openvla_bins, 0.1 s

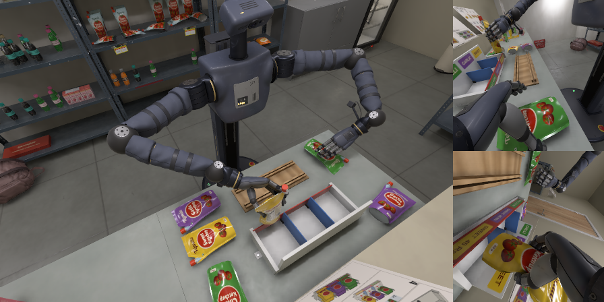R 151 187 713, 52 82 -25, 84 -43 33, 53, tips 22 13 125, 21 82 125, 4 79 126, -11 82 122, -28 99 105. L 467 -26 1013, -28 38 88, 77 -45 45, 96, tips 16 19 119, 21 -113 120, 4 -114 121, -12 -114 117, -28 -111 97. Base. Camera 1658, -5 -66 -75

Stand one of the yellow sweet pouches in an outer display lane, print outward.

134 137 124 124 126 131 101 128 128 128 128 128 128 128 128 128 128 128 128 128 128 128 129 134 135 128 128 128 255 128 128 128 128 128 128 128 128 128 128 128 128 128 128 128 128 128 128
